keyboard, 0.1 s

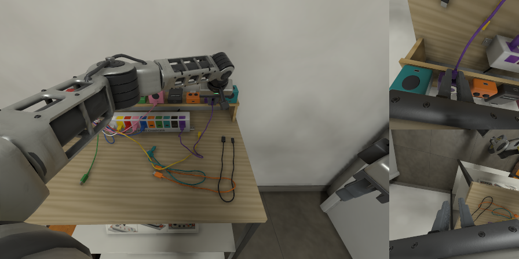R 300 309 166, -8 98 16, -90 0 -44, 19. L 71 375 583, -2 88 48, -100 -1 -1, 11. Base. Head 25 42. Camera 504, 0 67 74, 100 0 0

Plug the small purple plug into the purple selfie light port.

L> w2 x11
